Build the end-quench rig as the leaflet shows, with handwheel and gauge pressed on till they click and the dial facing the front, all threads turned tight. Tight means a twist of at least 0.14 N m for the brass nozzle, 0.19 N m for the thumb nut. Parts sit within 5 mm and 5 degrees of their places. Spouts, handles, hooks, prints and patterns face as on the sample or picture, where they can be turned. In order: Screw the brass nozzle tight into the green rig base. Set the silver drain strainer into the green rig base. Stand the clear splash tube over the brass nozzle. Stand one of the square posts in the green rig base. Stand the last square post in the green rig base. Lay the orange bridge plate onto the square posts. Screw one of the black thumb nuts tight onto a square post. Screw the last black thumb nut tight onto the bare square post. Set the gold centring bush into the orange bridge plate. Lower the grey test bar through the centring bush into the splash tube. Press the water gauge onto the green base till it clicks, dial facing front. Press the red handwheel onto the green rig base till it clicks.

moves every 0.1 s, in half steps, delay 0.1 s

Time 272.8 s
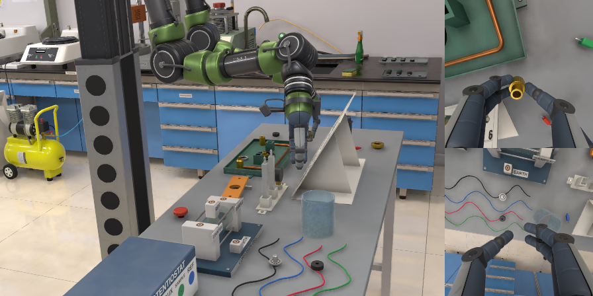C518 R538601538500600500509500600017t500482646i512517647m488517647e467554603 L569645717501600500565500576017t500516646i512482647m488483647e480556722

L384482449500470500500
L384484449499470502500
L386486449499472502500
L390488450499474502500
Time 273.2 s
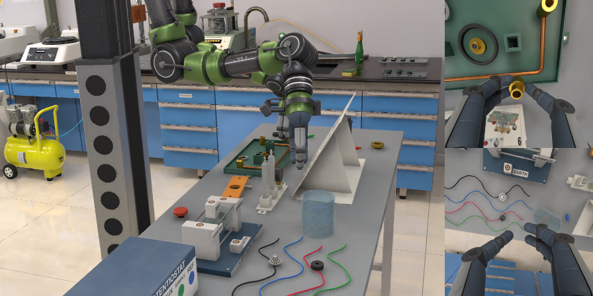C518 R538601538500600500509500600017t500482646i512517647m488517647e468554603 L549642708501600500551499586017t500516646i512482647m488483646e465557725

L402494456499478502500
L421504464499484502500
L450514479499490502500
L474522490
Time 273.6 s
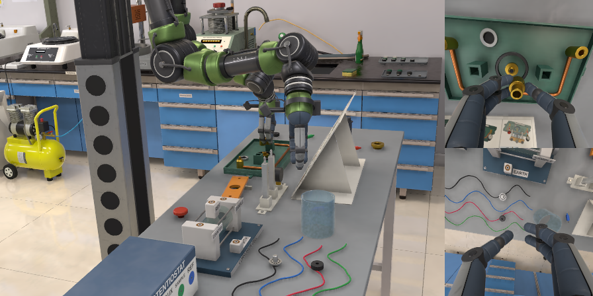C518 R538601538500600500509500600017t500482646i512517647m488517647e468554603 L533641700501600501538499592017t500516646i512482647m488483646e459556731

L490518497
L498510499
hold
hold
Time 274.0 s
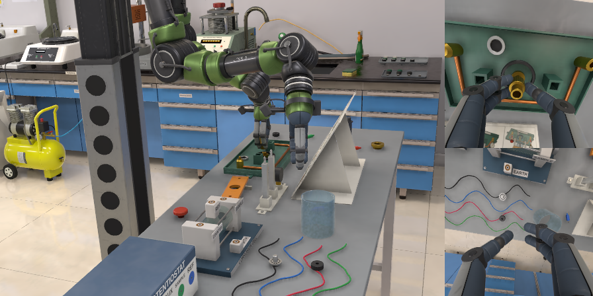C518 R538601538500600500509500600017t500482646i512517647m488517647e468554603 L529644699500600501536499593017t500516646i512482647m488483646e459556731

hold
L499508502
L499516502
L499518502
L499516502
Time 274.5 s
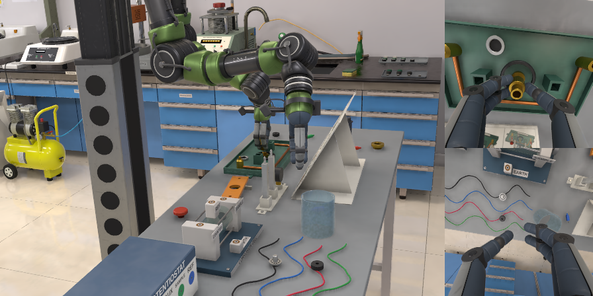C518 R538601538500600500509500600017t500482646i512517647m488517647e468554603 L530645699500600500537500593017t500516646i512482647m488483646e460556731

L500514500
L500512500500504500500
L498508499500530500500
L498504499500558500500
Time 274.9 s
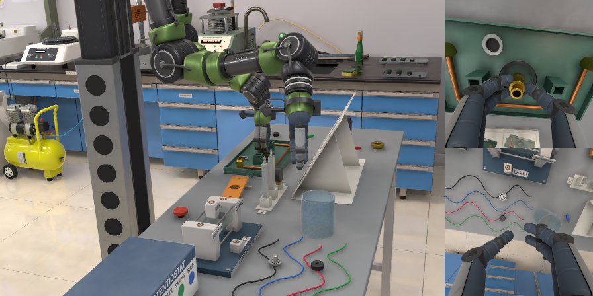C518 R538601538500600500509500600017t500482646i512517647m488517647e468554603 L530648699500600501537499593017t500517646i512482647m488483646e461556730

L498502499500578500500
L498502501500586500500
L498502499500590500500
L498500501498586499500
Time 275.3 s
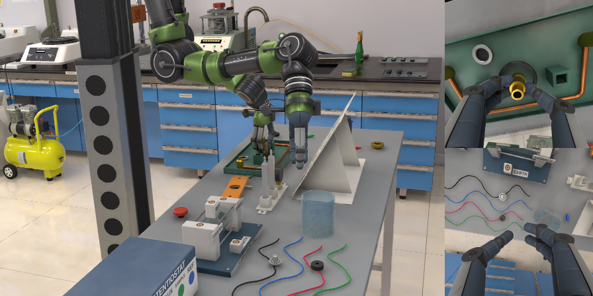C518 R538601538500600500509500600017t500482646i512517647m488517647e468554603 L530648699500600501569500573016t500517646i512483646m488483646e456555733

L498500501498562499500
hold
hold
hold
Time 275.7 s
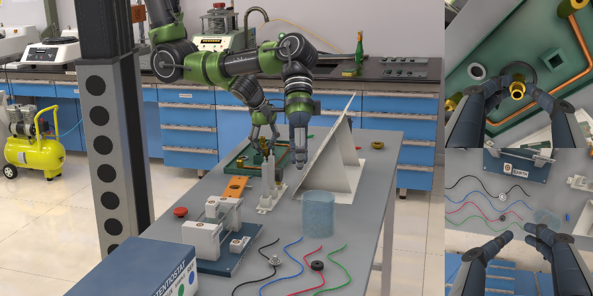C518 R538601538500600500509500600017t500482646i512517647m488517647e468554603 L530648699500600500591500541016t500517646i512483646m488483646e451554736

hold
Lt500494498i500504499m500503500
L498500501500498500500t500498500i500501500m500501500
L498500501500486500500t500501500i500499500m500499500
L498500501500472500500t500502500i500498500m500498500
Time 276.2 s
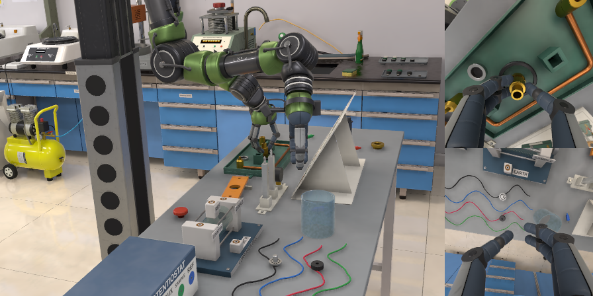C518 R538601538500600500509500600017t500482646i512517647m488517647e468554603 L530648699500600500591500541018t500517646i512483647m488483647e451554737

L498502501501460498500t500503500i500496500m500497500
L498502501500452500500t500503500m500497500
L498502501500440500500
L499500498500428500500t500502500i500499500m500500499
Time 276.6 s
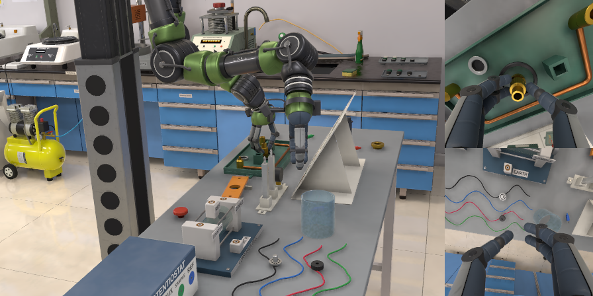C518 R538601538500600500509500600017t500482646i512517647m488517647e468554603 L530649699500600500579500561024t500521646i512479647m488480647e453555735

L493498489500432500500m500500499
L491496483500444500500t500501499i500501500m500499500
L505496476500468500500m500499501
L520498475500484500500t500498499
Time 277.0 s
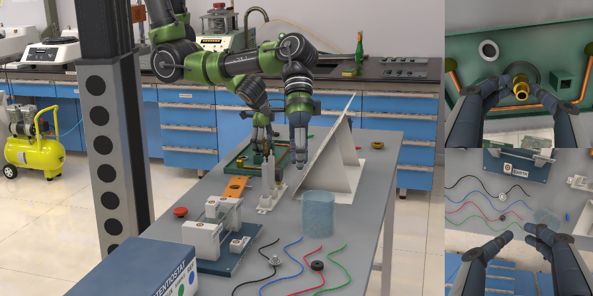C518 R538601538500600500509500600017t500482646i512517647m488517647e468554603 L529648697501600500552500586029t500525646i512479647m488480646e458556732

L529498488t500495499
L521498506t500494499
L503498530
L483498543t500499500
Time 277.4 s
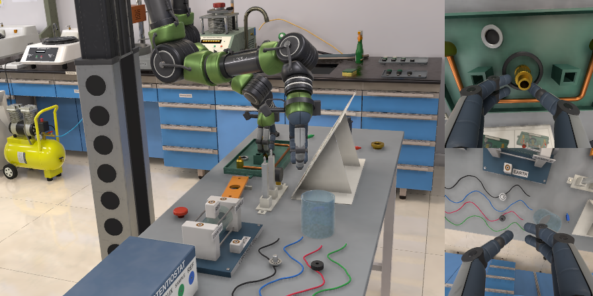C518 R538601538500600500509500600017t500482646i512517647m488517647e468554603 L533648696500600500548500588025t500522646i512480647m488479647e462556729

L459500538
L443500523t500501500
L448500499
L465500485m500503499
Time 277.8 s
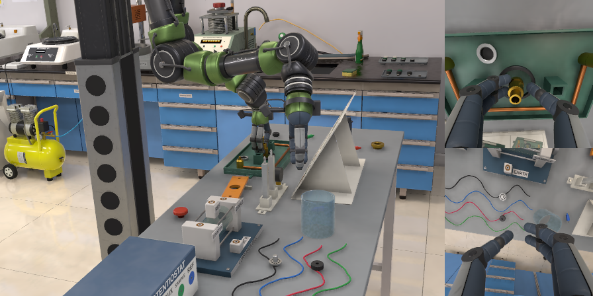C518 R538601538500600500509500600017t500482646i512517647m488517647e468554603 L527648701500600500548500588026t500522646i512479647m488477647e457556732

L499500475
L528500471
L547500468
L555498469
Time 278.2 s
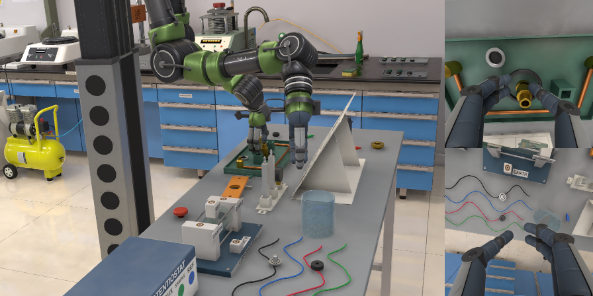C518 R538601538500600500509500600017t500482646i512517647m488517647e468554603 L526648698500600501548499588029t500526646i512479647m488479647e458556733

L549498483t500493499
L532500503t500492499
L517498513t500497499
L505498512
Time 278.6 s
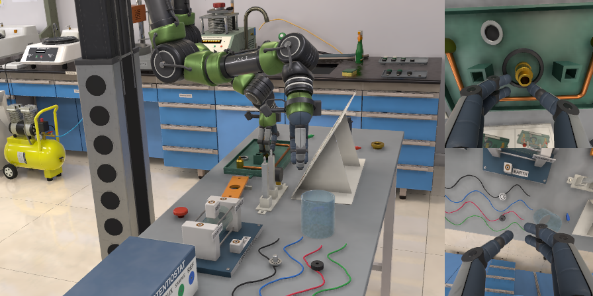C518 R538602538500600500509500600017t500482646i512517647m488517647e468554603 L534648695500600500548500588024t500521646i512479647m488479647e463556728

Lt500501500
hold
hold
hold
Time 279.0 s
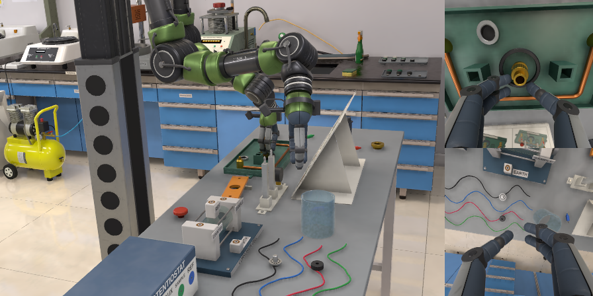C518 R538601538500600500509500600017t500482646i512517647m488517647e467554603 L535648696500600500548500588025t500521645i512479647m488479647e463556728

hold
L485500523
L469500541
L448500541
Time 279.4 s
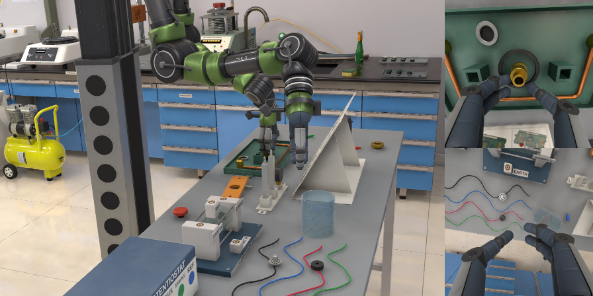C518 R538601538500600500509500600017t500482646i512517647m488517647e468554603 L534648697500600500548500588025t500521645i512478647m488479647e463556728

L436500527
L443500502
L460502486
L500500471
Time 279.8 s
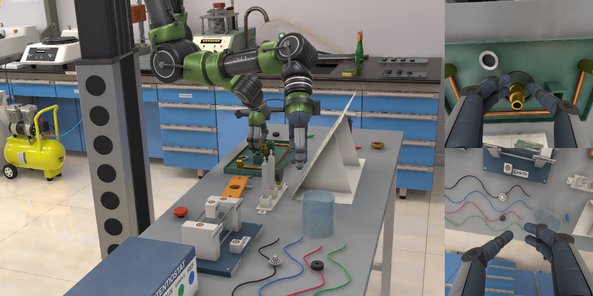C518 R538601538500600500509500600017t500482646i512517647m488517647e468554603 L525648701501600500548499588025t500521645i512479647m488479647e456555734

L531500467499500502500
L552498465
L558498467
L549498481t500493499
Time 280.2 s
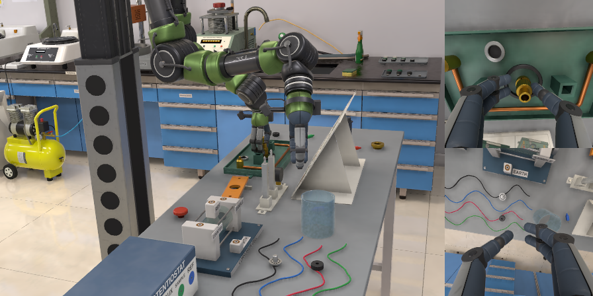C518 R538601538500600500509500600017t500482646i512517647m488517647e468554603 L529648696500600500548500588031t500528647i512479647m488479647e459556731

L529500509t500493499
L502498536t500498499
L474498553
L449498543t500501500
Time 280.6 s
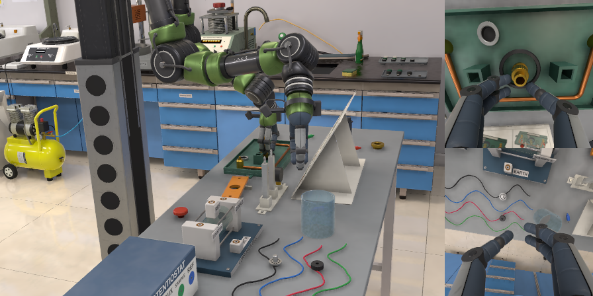C518 R538602538500600500509500600017t500482646i512517647m488517647e468554603 L534648697499600500548500588025t500521645i512479647m488479647e463556728

L436500527i500503499
L444500500i500505499
L463502485i500501499
L500500471
